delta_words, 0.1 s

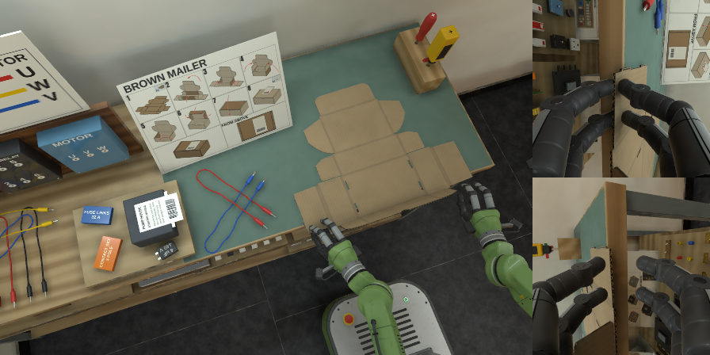R 589 1088 307, -3 40 91, 13 91 -40, 30, tips 18 -23 146, 18 23 147, -18 23 147, -18 -23 147. L 147 1087 205, -47 41 79, -12 -91 40, 0, tips 19 3 145, 18 -10 146, -18 -7 146, -18 8 145. Base. Camera 1092, 0 95 31, 100 0 0

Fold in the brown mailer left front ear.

R left 2 away 4 open 1t500499500i500500500m500500499r500500500 L down 1 away 1 tipaway 0t499478486i500538474m500529483r500468478 B500500500
